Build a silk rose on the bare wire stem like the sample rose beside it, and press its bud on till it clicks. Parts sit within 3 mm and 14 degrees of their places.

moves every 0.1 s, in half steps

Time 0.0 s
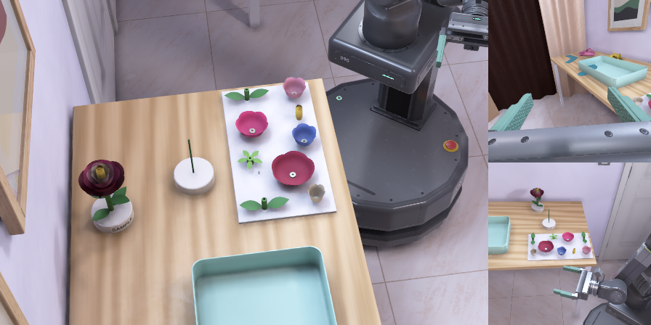C552 R608806547472510405404504529110e592725641

R498500501500500500460
R486502498497510492460
R468506494490524480460
R455510491487536470460
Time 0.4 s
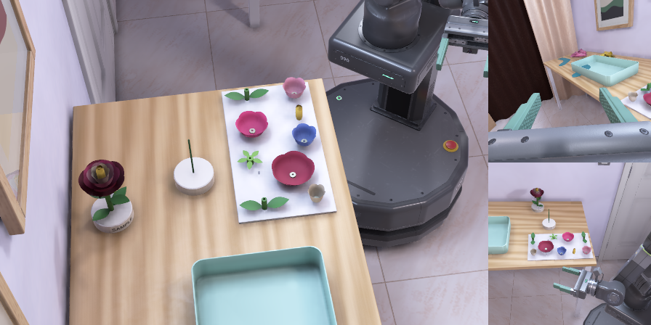C552 R603807546462509408409514539075e594725638

R448512492484542467460
R445512494483546465460
R444514493485546464470
R445514494485546464500
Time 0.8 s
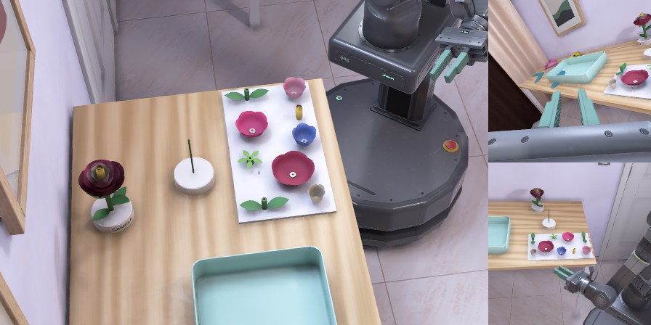C552 R592810544436513424434542563024e600727630

R446514496483546465500
R448516495483546465500
R448516495485546464500
R449516496485546464500
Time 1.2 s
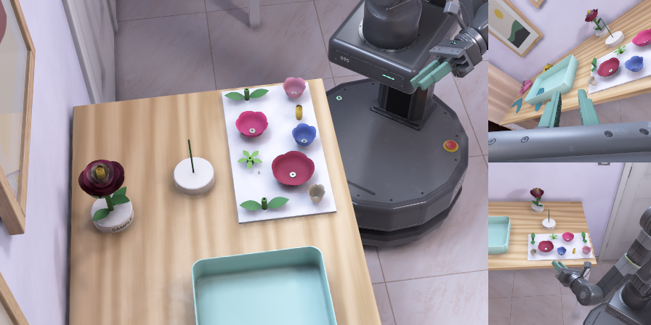C552 R582813543420523444467561572024e602729624

R450516498483546465500
R450518498483546468500
R452516497478546472500
R452514497476548476500
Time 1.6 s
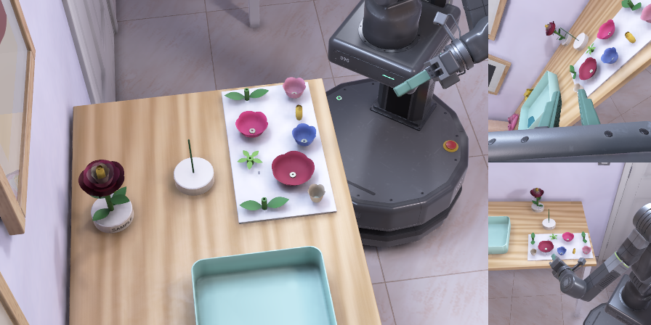C552 R570818542412539473514575564024e601730619

R453516498477550477500
R455516497476550476500
R456516496476548476500
R456516496477548477500
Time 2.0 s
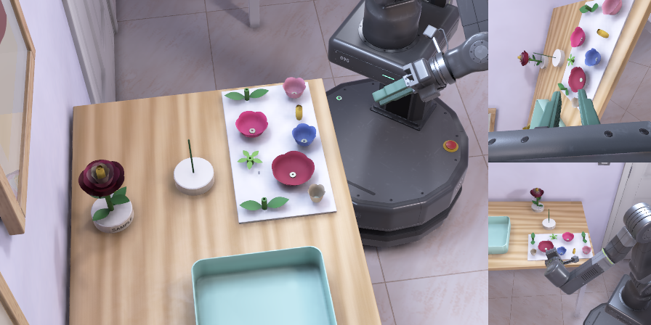C552 R560821541415553498548579539024e599732612

R456516496477548477500
R458516495476548476500
R458516495476550476500
R458516495477550477500
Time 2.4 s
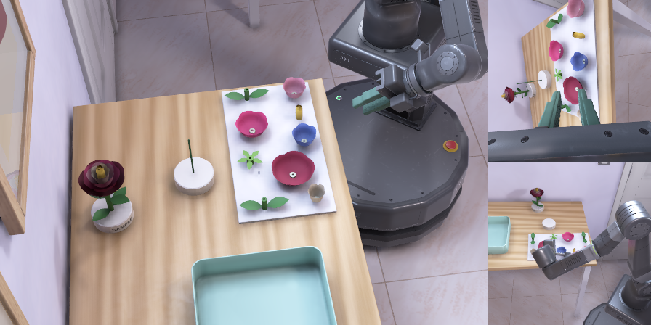C552 R551825539429568517570572502024e594735606

R460516493477548477500
R462516494477550477500
R461516492479552479500
R461514492481552479500
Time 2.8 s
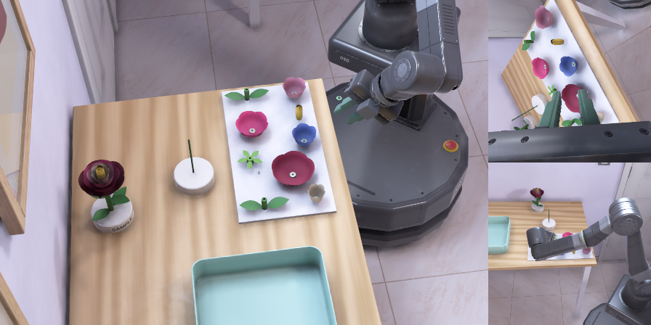C552 R543829537451582528574557463024e587737600

R461514492481552479500
R460514491480552480500
R461516489481552482500
R460514488481552479500
